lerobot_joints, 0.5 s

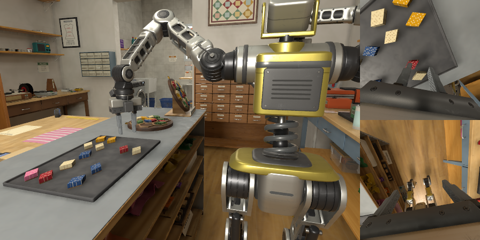R joints 128 29 -101 98 -56 94 -113, 393 -89 295, 0 0 -100, 0 -100 0, 110. L joints 145 44 79 121 68 47 -113, -31 532 79, 1 0 -100, 73 -69 1, 41. Torso joints 418. Base. Camera -755 106 313, 93 28 -24, 29 -96 -1
{"right_j1.pos": 127.8, "right_j2.pos": 28.5, "right_j3.pos": -101.0, "right_j4.pos": 97.7, "right_j5.pos": -56.4, "right_j6.pos": 93.5, "right_j7.pos": -112.9, "right_grip.pos": 100, "left_j1.pos": 144.7, "left_j2.pos": 43.5, "left_j3.pos": 79.0, "left_j4.pos": 121.4, "left_j5.pos": 68.0, "left_j6.pos": 47.2, "left_j7.pos": -113.5, "left_grip.pos": 37, "t1.pos": 418.4, "forward.pos": 0.0, "left.pos": 0.0, "turn_left.pos": 0.0}

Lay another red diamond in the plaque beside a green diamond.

{"right_j1.pos": 127.8, "right_j2.pos": 28.5, "right_j3.pos": -101.1, "right_j4.pos": 97.7, "right_j5.pos": -56.5, "right_j6.pos": 93.5, "right_j7.pos": -112.9, "right_grip.pos": 100, "left_j1.pos": 150.5, "left_j2.pos": 50.2, "left_j3.pos": 75.0, "left_j4.pos": 118.6, "left_j5.pos": 69.7, "left_j6.pos": 43.7, "left_j7.pos": -131.8, "left_grip.pos": 37, "t1.pos": 418.4, "forward.pos": -0.1, "left.pos": 0.0, "turn_left.pos": 0.0}
